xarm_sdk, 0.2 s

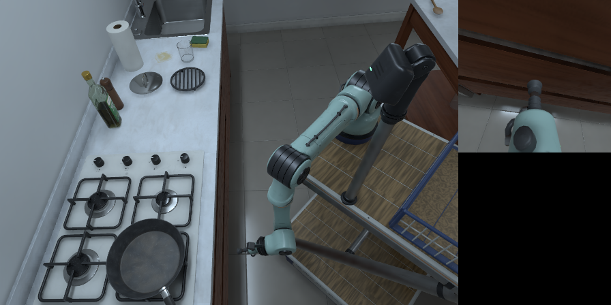R 313 543 220, 63 62 -47, 78 -47 41, 40. Camera 0 761 1392, 47 -37 -80, -70 -71 -9
arm.set_servo_cartesian([313.1, 543.3, 220.0, 139.1, -51.5, 92.8])
arm.set_gripper_position(850)

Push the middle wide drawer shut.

finish()
